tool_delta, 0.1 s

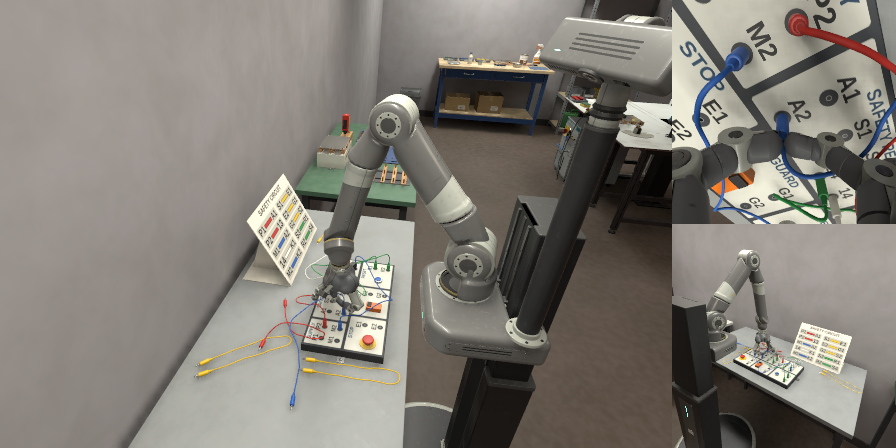R 49 922 1010, 9 99 10, -75 0 66, 0, tips 0 -14 157, 30 106 171, 0 10 160, -30 106 171. Base. Camera 1844, 1 51 86, 100 -2 0

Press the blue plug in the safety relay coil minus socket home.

R502500516500500500499t500523484i500493503m500465471r500494504
